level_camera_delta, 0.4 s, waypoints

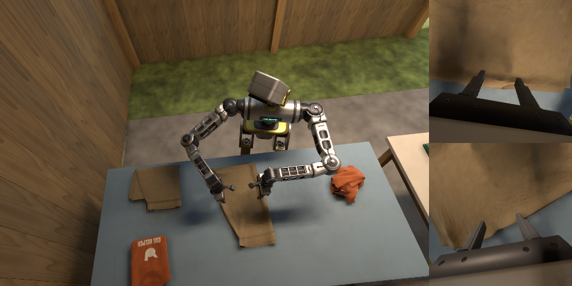R -40 1365 481, 20 98 2, 9 0 -100, 65. L 158 1364 500, -21 98 -2, -8 0 100, 65. Base. Camera 1426, -6 85 52, 100 6 0

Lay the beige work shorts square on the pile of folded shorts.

R508538499500501500500 L500537502499501499500 B500500500
